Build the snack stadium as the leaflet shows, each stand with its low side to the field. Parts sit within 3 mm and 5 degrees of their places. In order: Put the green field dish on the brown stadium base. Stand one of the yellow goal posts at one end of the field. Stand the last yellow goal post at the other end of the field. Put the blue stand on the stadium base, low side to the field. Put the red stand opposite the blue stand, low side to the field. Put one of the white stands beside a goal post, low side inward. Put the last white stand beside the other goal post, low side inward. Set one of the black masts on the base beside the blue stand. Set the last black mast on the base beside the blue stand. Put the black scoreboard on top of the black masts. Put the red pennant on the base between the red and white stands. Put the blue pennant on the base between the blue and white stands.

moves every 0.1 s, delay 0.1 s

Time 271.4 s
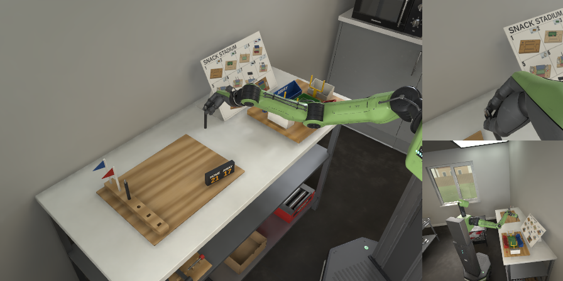C541 R504727568428568491489502599005t515535625i522555626m503555625r488548622e611723548

B456503425
B458503428
Rt504513496i498488495 B462503433
R500500499 B466502441
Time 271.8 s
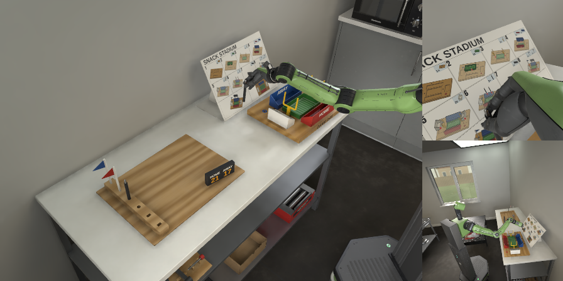C541 R549727614427568507512502599005t515535625i522555626m503555625r488548622e649723571

B470502450
B475502458
R500499499 B481501467
Rt502513496m501499500 B487501478
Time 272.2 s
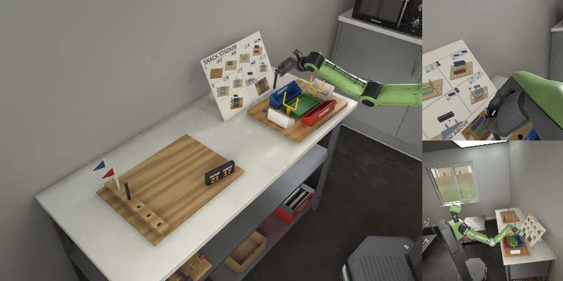C541 R587727640429568518527503596005t516535625i521555626m503554625r488548622e678723582

B493501488
R498500498
hold
hold
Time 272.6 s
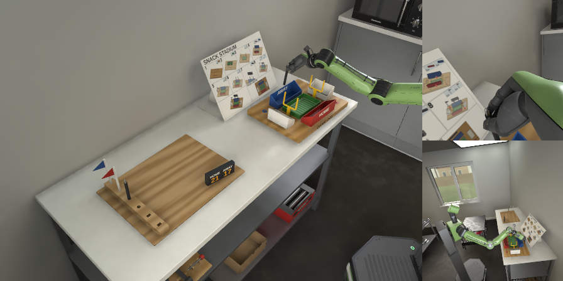C541 R597727645430568521531503595005t516535625i521555626m504554626r488548622e686723583

hold
hold
hold
hold
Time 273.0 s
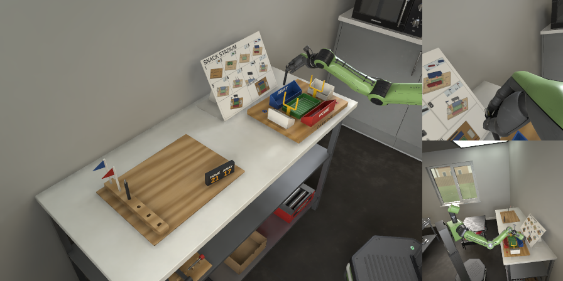C541 R597727646430568521531503595005t516535625i521555626m504554626r488548622e686723584

hold
R497501497499499498500
R493503494498497496500
R493507494499497496500
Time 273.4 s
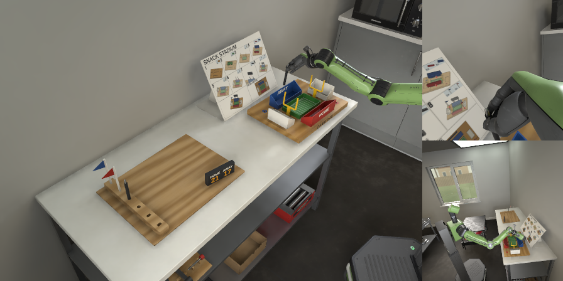C541 R597727645431569520531503595005t516535625i521555626m504554626r488548622e685723583

R496511496499498498500
R499508498
hold
hold
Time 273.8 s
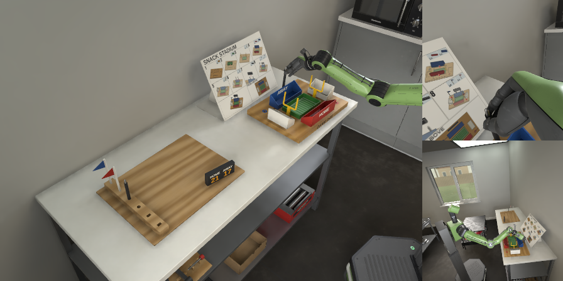C541 R595731643433572517528503596005t516535625i521555626m504554626r488548622e684723582

hold
hold
hold
R500499499
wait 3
R500506500
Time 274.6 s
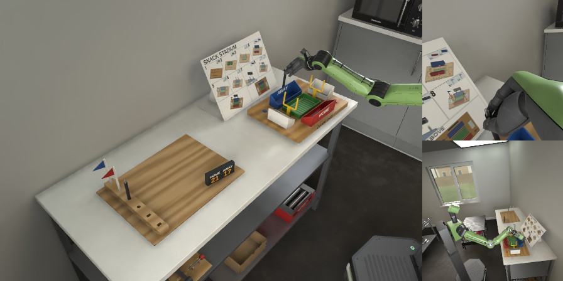C541 R595731643432572517528503596005t516535625i521555626m504554626r488548622e684723582

R500511500500499499500
R500510500
R500506500
R500504500
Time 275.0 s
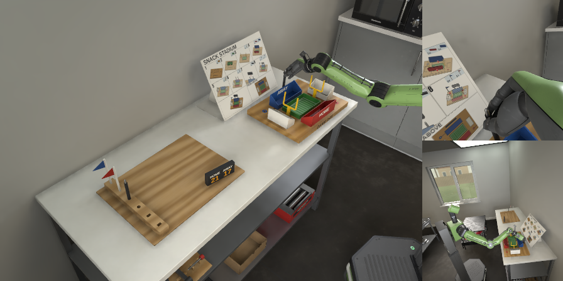C541 R595734643433572517527503596005t516535625i521555626m504554626r488548622e684724581

R500503500
R500503500
R500503500
hold
